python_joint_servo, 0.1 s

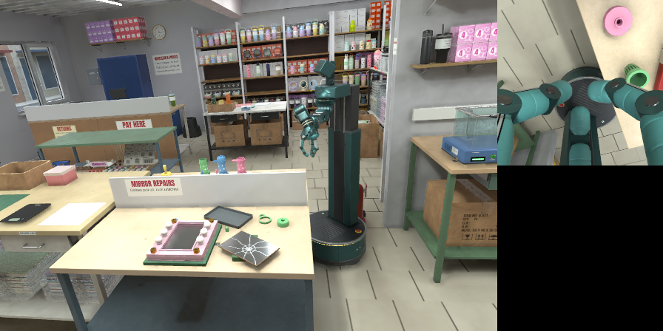R joints -31 85 39 33 -98 136, 576 371 258, -1 -1 -100, -4 -100 1, 18, tips 0 -17 153, 15 8 153, -15 9 153. Torso joints 587. Base. Camera 1711 1590 827, -48 -80 -35, -84 54 -9
arm.servo_j([-0.546, 1.476, 0.684, 0.572, -1.713, 2.376])
arm.gripper.move(0.018)
arm.move_thumb(0.000, -0.017, 0.153)
arm.move_index(0.015, 0.008, 0.153)
arm.move_middle(-0.015, 0.009, 0.153)
torso.move(0.587)
base.move(0.000, 0.000, 0.000)

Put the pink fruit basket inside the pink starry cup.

arm.servo_j([-0.544, 1.480, 0.676, 0.574, -1.711, 2.373])
arm.move_thumb(0.000, -0.018, 0.153)
arm.move_index(0.015, 0.009, 0.153)
base.move(0.005, 0.000, 0.041)
